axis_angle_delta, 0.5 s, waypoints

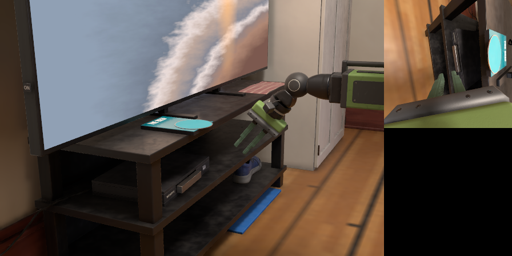R 29 692 467, -9 62 -78, -11 77 63, 24. Camera -1323 147 911, 85 45 -25, 47 -88 -2

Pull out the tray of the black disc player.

position: -0.1 0.0 -12.8
